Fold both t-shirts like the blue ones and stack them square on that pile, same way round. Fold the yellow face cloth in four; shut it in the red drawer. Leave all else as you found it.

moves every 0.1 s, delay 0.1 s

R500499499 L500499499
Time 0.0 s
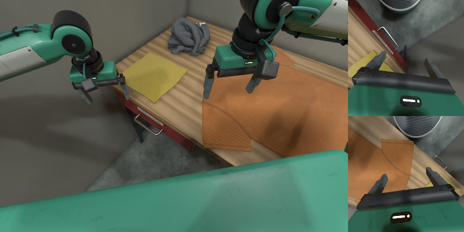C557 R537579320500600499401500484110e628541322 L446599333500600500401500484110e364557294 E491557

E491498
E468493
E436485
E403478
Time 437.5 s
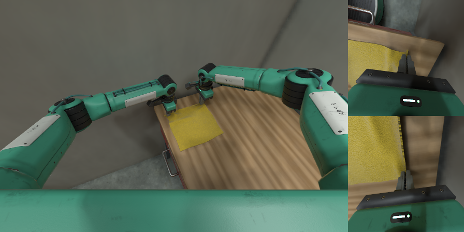C555 R541671395500600500460500592003e594578329 L491672376500600500461500592003e417602322 E500554

R501491496502500501500 L501491496502500501500
R502487494504500502500 L502487494504500502500
R504483491505500502500 L503483491505500502500
R505480488506500502500 L504480487506500502500
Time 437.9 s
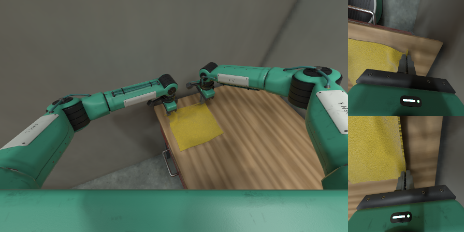C555 R541668394499600504461496592003e599575328 L492668374498600504461496592003e416601322 E500554

R506479485507500503500 L506479484507500503500
R507479482507500503500 L507479482507500503500
R509480480507500503500 L508481480507500503500
R509483478507500503500 L508483478507500503500e502493504
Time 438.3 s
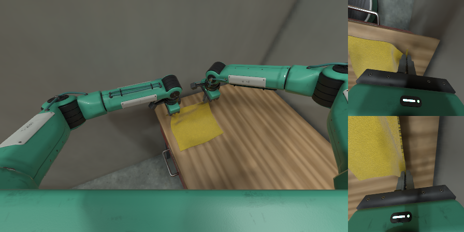C555 R544658387494599515461484591003e615568321 L495658367494599515461484591003e413598323 E500554

R510486476507500503500 L509485476507500503500
R510488475507500503500 L510487475507500503500
R511491474507500503500 L511490473507500503500
R511494474507500503500 L510494473507500503500
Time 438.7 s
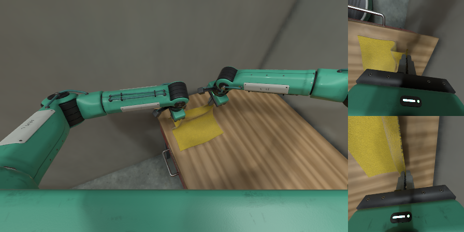C555 R549652376489596526462472588003e628565313 L500652357490596526462472588003e415597325 E500554

R511497474507500503500 L510497473507500503500
R510500474507500503500 L510500474507500504500
R510503475507500503500e520504478 L510503475507500504500
R510506476508500503500e517505479 L510506475507500503500
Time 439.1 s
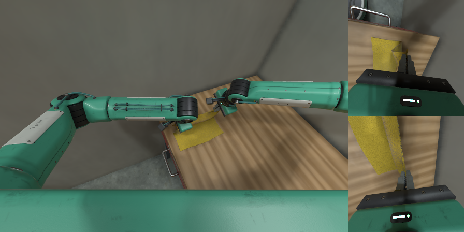C555 R553652366486593535464462585003e636567305 L504651347485593535464462585003e420599325 E500554

R509510476508500503500e517510477 L509509476507500503500
R508512478507500503500 L508511478507499503500
R507515481507500503500 L507514480508500503500
R506517483507500503500 L506517481508500503500
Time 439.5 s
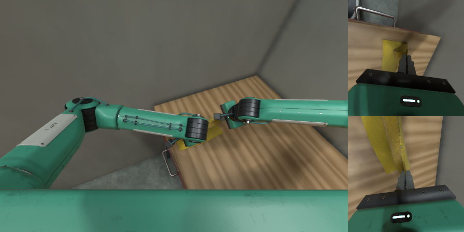C555 R558656356481587545466451580003e644570295 L509656337481587545466451580003e428603324 E500554

R506519485508500503500 L505519484507500503500
R505519487508500503500 L505520487507500502500
R502515491505500503500 L503515491505500502500
R501510496503500502500e502516488 L500509495503500501500
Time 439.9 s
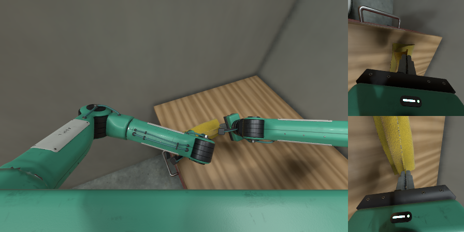C555 R560664350477581554468441574003e647578286 L511664331477581554468441574003e435609321 E500554

R498507498503500501500e502525482 L499508497502500501500
R496507497503500501500e501534475 L500508497503500501500
R500507496503500501500e500538467 L501507497503500501500
R499507497503499501500e497541464 L500507498503500501500
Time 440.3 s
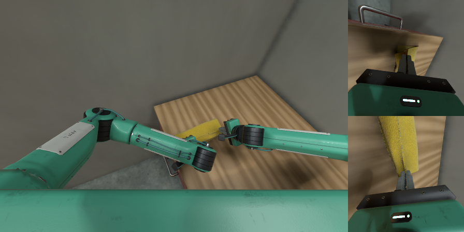C555 R560669349475578558469437571003e648592274 L512669329475577558469437571003e438611320 E500554

R499508498503500502500e493543462 L499508498503500501500
R502509498503501501500e491539463 L499508498502500501500
R504507498503501500500e492527472 L500506499502500501500
R502504499e494516484 L500504499
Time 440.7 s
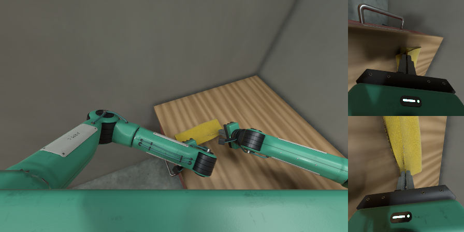C555 R561673348473575560470434569003e645608259 L512673329474575561471434569003e439613319 E500554

L499502499
hold
hold
R499498500 L499496500
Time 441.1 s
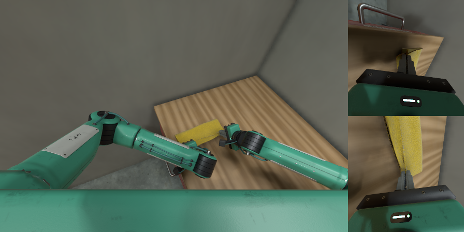C555 R561673348473574562471433568003e645610258 L512674329474574562471433568003e440613319 E500554

R499494501499501499500 L498493501499500499500
R497488504497500499500 L497487504497500499500e494491507
R494482507496500498500 L496482507496500499500e492488509
R493478511495500497500 L494479510495499498500e487487508
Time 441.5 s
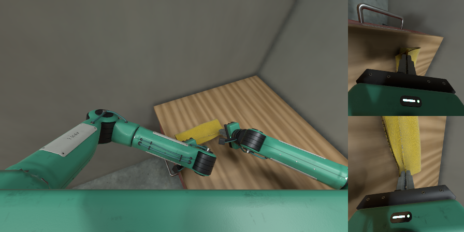C555 R560670350475576559470435570003e644608262 L512669330475577559470436571003e437610321 E500554

R492476513493500497500 L492477513494499497500
R491476516493500497500 L492477516494500497500
R491478519493500497500 L491478519494500497500
R490480521492501497500 L490480521493500497500
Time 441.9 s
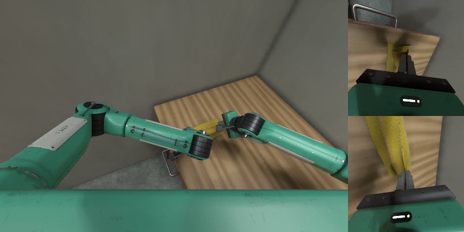C555 R558661355478582553468443575003e642607270 L509661336478582553467443575003e431606323 E500554

R489482522492500497500 L489483523493500497500
R489488524493500496500 L488489524493500497500
R488493524493500496500 L489493525492500497500
R488497525492500497500 L489497525492500497500
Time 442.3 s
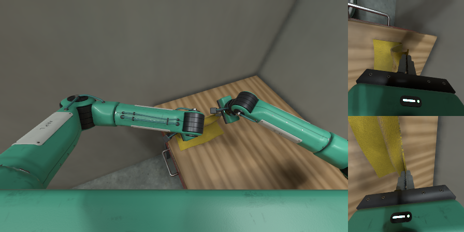C555 R553655365482589543465454581003e635607283 L505654346481588543465453581003e423600325 E500554

R489498525492500497500 L488499524493500496500
R489499522493500497500 L489500522493500497500e487492501
R490499518495500497500 L491500519494500497500
R494499512497500498500 L494499513
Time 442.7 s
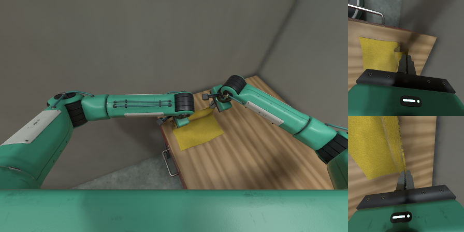C555 R548654377486594531463466587003e623607298 L500654358486594531463466586003e416596325 E500554

R496499506498500499500 L496499506498500499500
R498499502 L498499502
hold
R500499499
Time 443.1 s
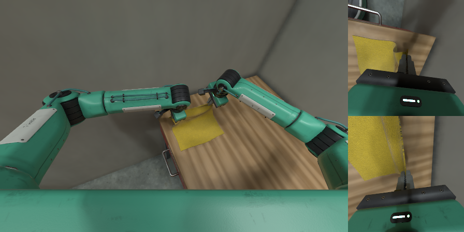C555 R547654380488595528463469587003e620607301 L499654361488595529462469587003e415596325 E500554

hold
hold
R500499497 L500500496
R502500494 L501500493
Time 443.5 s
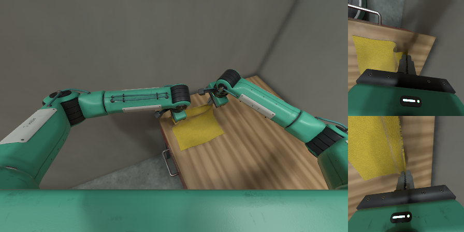C555 R547654380488595529463469587003e621607300 L499654361488595529462469587003e415596325 E500554

R504501489501500500500 L503502489502501500500
R505502485502500501500 L505503485503500501500
R507504482503500501500 L507505482502500501500
R507506481503500501500 L507506481503500501500
